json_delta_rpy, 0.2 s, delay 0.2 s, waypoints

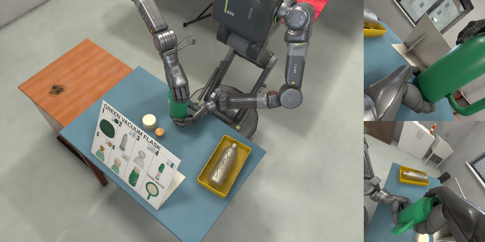R 460 -11 971, -2 0 -100, 46 89 -1, 73, tips 14 3 125, 21 89 126, 4 93 125, -13 91 122, -28 88 109. L 469 -18 816, 46 -89 -3, -89 -46 2, 75, tips 15 -2 125, 23 -93 126, 6 -93 125, -10 -42 56, -22 -41 51. Base. Camera 1032 419 1926, -42 -30 -86, -62 79 2

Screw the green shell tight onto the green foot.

{"right": {"position": {"x": 1.4, "y": 1.0, "z": 1.1}, "rotation": {"roll": 0.0, "pitch": 0.0, "yaw": -16.0}, "grip": 0.62, "thumb": {"thumb_x": 1.9, "thumb_y": 45.5, "thumb_z": -8.9}, "index": {"index_x": -1.2, "index_y": -24.5, "index_z": -2.0}, "middle": {"middle_x": 0.5, "middle_y": -13.9, "middle_z": -0.8}, "ring": {"ring_x": 0.8, "ring_y": -6.3, "ring_z": 0.1}}, "left": {"position": {"x": -0.4, "y": 0.8, "z": 0.6}, "rotation": {"roll": 0.2, "pitch": 0.1, "yaw": 0.9}, "grip": 0.63, "thumb": {"thumb_x": 2.5, "thumb_y": -44.5, "thumb_z": -6.5}, "index": {"index_x": -1.3, "index_y": 24.6, "index_z": -0.9}, "middle": {"middle_x": -0.4, "middle_y": 23.6, "middle_z": -3.9}, "ring": {"ring_x": -0.1, "ring_y": -0.2, "ring_z": -0.2}, "little": {"little_x": 0.3, "little_y": 0.0, "little_z": 0.0}}, "base": {"forward": 0.1, "left": -0.1, "turn_left": 0.0}}
